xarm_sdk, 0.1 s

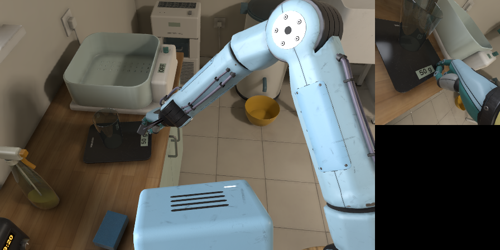R 681 400 826, 1 0 -100, 74 67 1, 0, tips 32 78 95, 29 110 121, 5 41 64, -10 38 59, -22 38 55. Camera 62 223 1598, 66 8 -75, 10 -99 -1
arm.set_servo_cartesian([681.4, 399.8, 825.8, 179.6, 0.0, 132.2])
arm.set_gripper_position(0)
arm.move_thumb(32.5, 78.2, 94.7)
arm.move_index(29.2, 110.1, 121.3)
arm.move_middle(5.2, 40.5, 64.2)
arm.move_ring(-10.1, 37.9, 58.6)
arm.move_little(-22.2, 37.7, 54.7)

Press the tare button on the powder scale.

arm.set_servo_cartesian([681.1, 399.3, 823.4, 180.1, 0.1, 132.2])
arm.move_thumb(32.4, 78.3, 94.8)
arm.move_index(28.2, 110.1, 121.3)
arm.move_middle(5.2, 40.6, 64.2)
arm.move_ring(-10.2, 38.0, 59.1)
arm.move_little(-22.0, 37.8, 54.7)
